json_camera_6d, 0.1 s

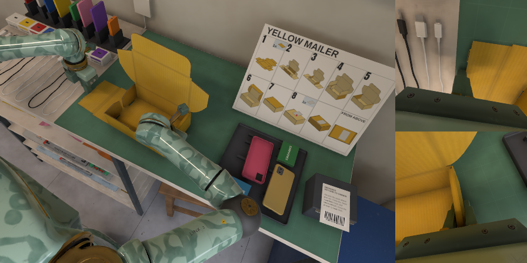R -62 9 847, 24 6 97, 85 46 -24, 16. L -399 -153 937, -8 53 84, 83 51 -24, 0. Base. Camera 747, 7 -54 -84
{"right": {"position": [-0.062, 0.009, 0.847], "rotation": [0.462, -0.885, -0.058, 0.855, 0.462, -0.238], "gripper": 0.016}, "left": {"position": [-0.399, -0.153, 0.937], "rotation": [0.558, -0.676, 0.481, 0.825, 0.510, -0.241], "gripper": 0.000}, "base": [0.000, 0.000, 0.000]}

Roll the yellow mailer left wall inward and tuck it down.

{"right": {"position": [-0.062, 0.014, 0.857], "rotation": [0.455, -0.887, -0.082, 0.854, 0.460, -0.242], "gripper": 0.016}, "left": {"position": [-0.395, -0.153, 0.935], "rotation": [0.569, -0.704, 0.425, 0.821, 0.516, -0.245], "gripper": 0.000}, "base": [0.000, 0.000, 0.000]}
